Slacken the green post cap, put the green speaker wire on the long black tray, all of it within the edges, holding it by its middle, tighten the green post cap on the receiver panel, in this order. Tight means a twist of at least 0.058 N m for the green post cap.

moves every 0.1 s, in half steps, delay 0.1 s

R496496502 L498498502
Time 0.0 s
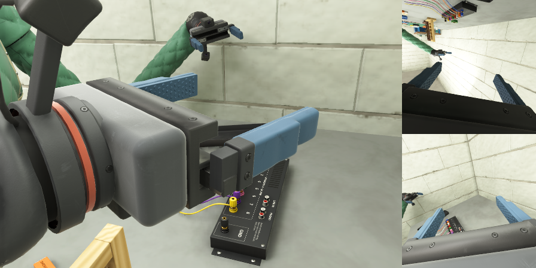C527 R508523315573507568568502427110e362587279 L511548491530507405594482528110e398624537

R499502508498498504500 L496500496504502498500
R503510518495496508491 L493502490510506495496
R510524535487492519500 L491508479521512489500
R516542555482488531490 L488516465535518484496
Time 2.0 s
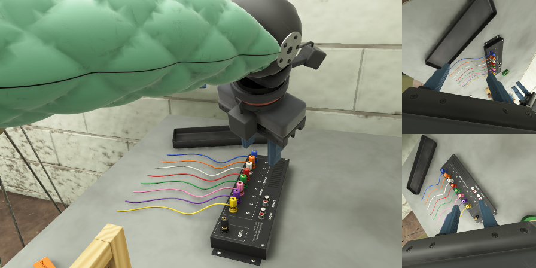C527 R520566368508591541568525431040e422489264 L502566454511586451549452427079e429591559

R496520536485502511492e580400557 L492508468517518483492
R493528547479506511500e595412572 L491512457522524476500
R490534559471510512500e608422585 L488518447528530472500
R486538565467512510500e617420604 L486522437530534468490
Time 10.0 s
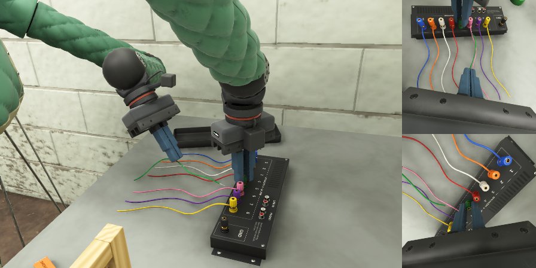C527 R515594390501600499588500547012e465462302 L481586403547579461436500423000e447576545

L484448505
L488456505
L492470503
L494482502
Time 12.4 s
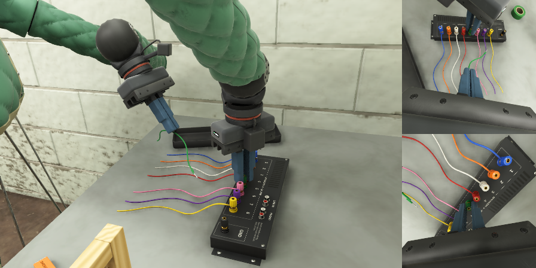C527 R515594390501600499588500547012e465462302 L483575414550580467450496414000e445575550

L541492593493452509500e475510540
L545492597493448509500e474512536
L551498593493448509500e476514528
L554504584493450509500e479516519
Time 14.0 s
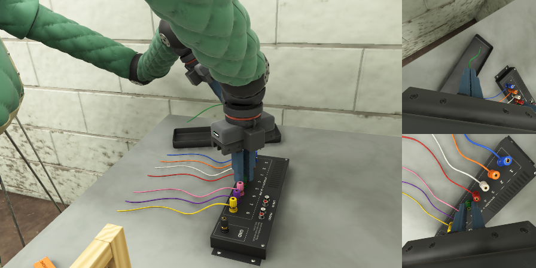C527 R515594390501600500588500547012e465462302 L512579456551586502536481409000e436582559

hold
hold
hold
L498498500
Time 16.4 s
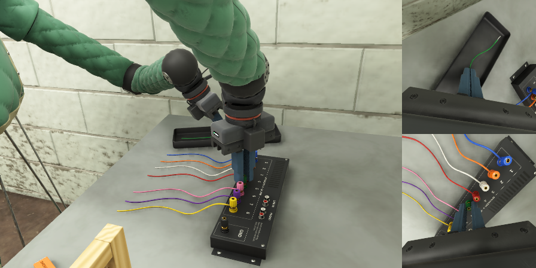C527 R515594390501600499588500547012e465462302 L511600452550586503537482409013e429590558

hold
L498496500
L498486500
L498472500500500498509
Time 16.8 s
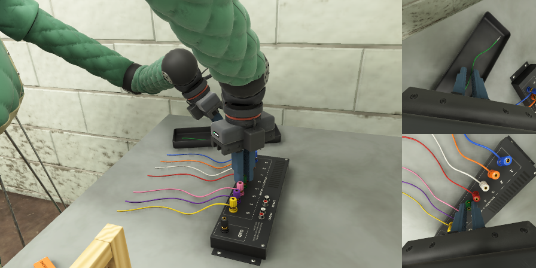C527 R515594390501600499588500547012e465462302 L511600452550586503537482409013e430590558

L494448502
L488426505500500500535e524476496
L476410508e528468500
L467408510500500500517e524470500
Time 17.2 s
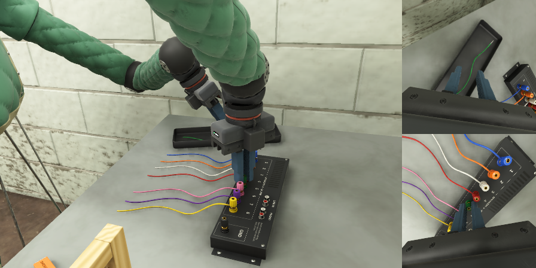C527 R515594390501600499588500547012e465462302 L510591452551586503537481409043e432588558

L469422510e518478499
L474442508e516482497
L486468505
hold
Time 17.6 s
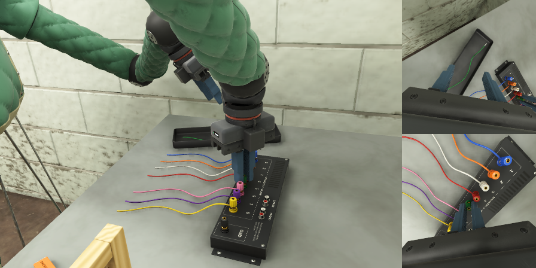C527 R515594390501600499588500547012e465462302 L504575454551586503537481409060e436582559

hold
hold
R496496502500546500500
R496496502500592500500
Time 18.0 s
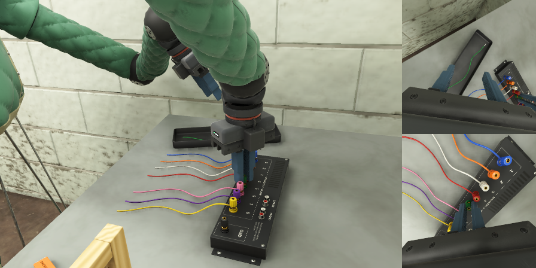C527 R515594390501600499589500545012e465462302 L504574454551586503537481409060e436582558

R496496504502614500500
R496496504502614500500e511500513
R496496504500616500500
R496496502500614500500
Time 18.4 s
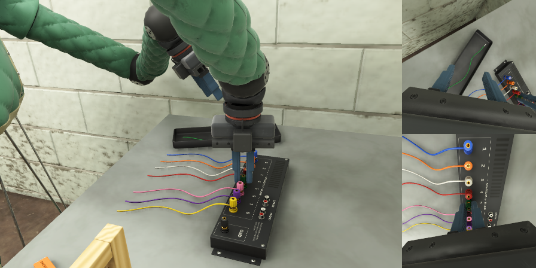C527 R515594390500600499594500467012e466459305 L504574454551586503537481409060e437582558

R496496504500616500500e511496513
R496496502500610500500
R496496502500570500500
R496496502500528500500
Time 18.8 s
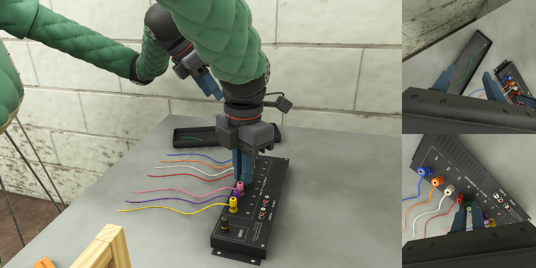C527 R515594390499600499544500410012e466457306 L504574454551586503537481409060e436582558

hold
R496496502
R496496502500500500510
R496496502500500500508
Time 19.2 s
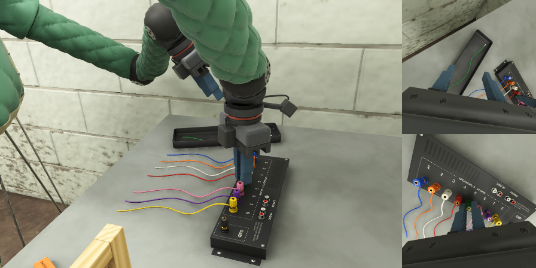C527 R515594390499600499539500408012e466457307 L504574454551586503537481409060e437582558

hold
hold
R498496500
R498488500
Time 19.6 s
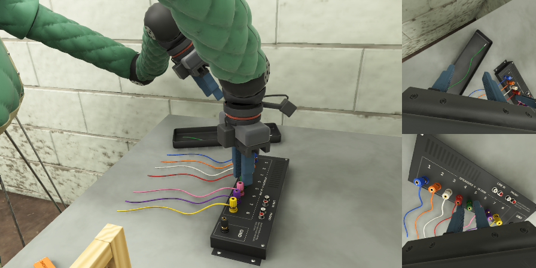C527 R515594390499600499539500408020e466457307 L504574454551586503537481409060e437582558

R498478500
R496464502500500498500
R492452503500500496519
R480438501501500488500
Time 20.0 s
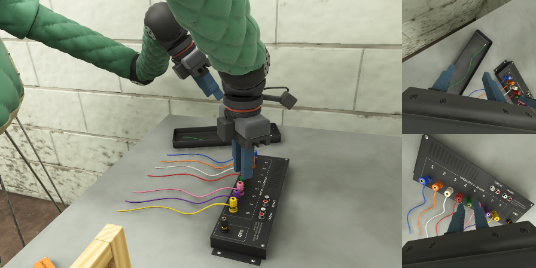C527 R515588390501600499539499408020e463454305 L504574454551586503537481409060e437582558

R470426500501500480540
R460418499500500474531e445472462 L496496500
R458418501500500472519e445480464
R464434500500500476500
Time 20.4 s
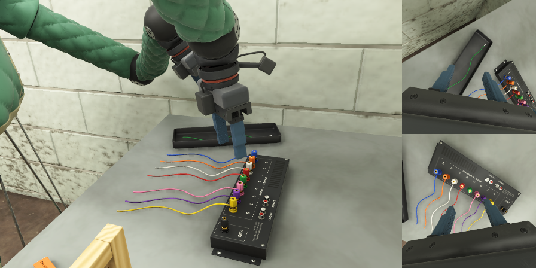C527 R507572390518598500539493408070e450448295 L504574454551586503537481409060e437582558

R474456502499500484500
R486476501499500492500
hold
L498498502
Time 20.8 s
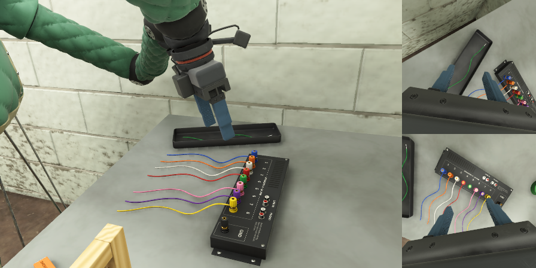C527 R504567390526597500538490408070e445447292 L504574454551586503537481409060e437582558

hold
hold
hold
hold
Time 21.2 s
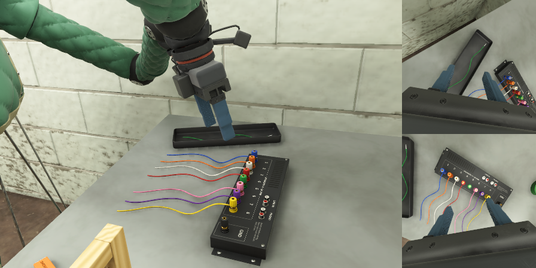C527 R504567390525597500538490408070e445446292 L504574454551586503537481409060e436582558

hold
hold
hold
hold
